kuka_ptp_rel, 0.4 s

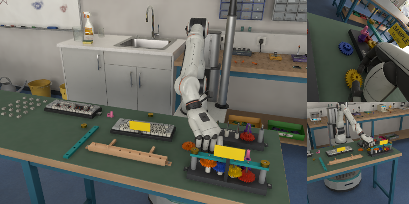R joints -5 11 109 33 42 -82, 625 162 863, 3 3 -100, 70 71 4, 13, tips 24 41 155, 25 88 157, 9 63 94, -14 59 83, -31 58 76. Torso joints 361. Base. Camera 1560 249 1513, -86 -30 -41, -32 95 0

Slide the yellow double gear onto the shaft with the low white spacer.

PTP_REL {A1 -1.08, A2 -3.23, A3 0.07, A4 -3.78, A5 1.97, A6 4.15}
GRIP(0.0)
